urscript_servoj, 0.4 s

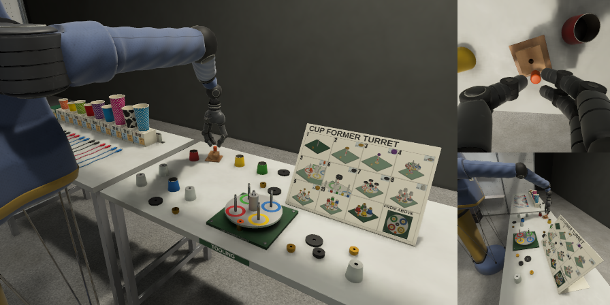R joints 90 1 -125 48 -63 23 52, 982 2 80, -1 0 -100, -1 100 0, 19, tips 0 -21 176, 15 21 177, -15 21 177. Torso joints 834. Base. Camera -248 -944 710, 75 53 -40, 57 -82 -2
servoj([1.5756, 0.0102, -2.1815, 0.8358, -1.0946, 0.3982, 0.9136])
rq_move(223)
set_thumb([0.000, -0.021, 0.176])
set_index([0.015, 0.021, 0.177])
set_middle([-0.015, 0.021, 0.177])
set_torso([0.834])
set_base([0.000, 0.000, 0.0000])

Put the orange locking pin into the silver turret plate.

servoj([1.5502, 0.0003, -2.1864, 0.8080, -1.0825, 0.3924, 0.9056])
rq_move(218)
set_thumb([0.000, -0.023, 0.177])
set_index([0.015, 0.022, 0.178])
set_middle([-0.015, 0.022, 0.178])
set_base([0.000, 0.000, 0.0003])
